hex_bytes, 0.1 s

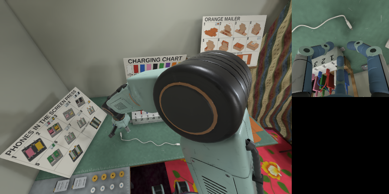R -131 572 320, 0 98 18, -64 -14 75, 33, tips 0 -24 147, 21 12 147, -22 12 147. Base. Camera 695, 0 71 71, 100 0 0

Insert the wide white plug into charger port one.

85A7FC8CE7B57EB7BDC42800800800800800800800800800800800800
